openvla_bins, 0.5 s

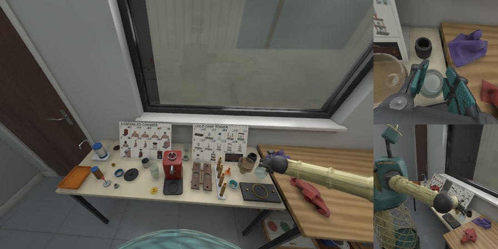R 527 270 837, 27 29 92, 90 26 -34, 41. Base. Camera 843, 0 -80 -60

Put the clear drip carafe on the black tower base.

105 143 77 128 128 128 74 128 128 128
